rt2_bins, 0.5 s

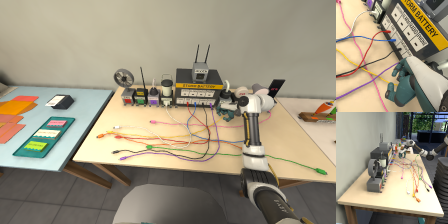R 550 -283 60, -1 2 -100, 82 57 0, 8, tips 17 31 106, 18 64 108, 6 44 75, -10 41 66, -22 39 60. Base. Camera 95 2 582, 67 6 -74, 8 -100 -1

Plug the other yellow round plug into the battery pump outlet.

0 113 140 125 165 149 71 232 128 128 128 128 128 128 128 128 128 128 128 128 128 128 128 128 128 128
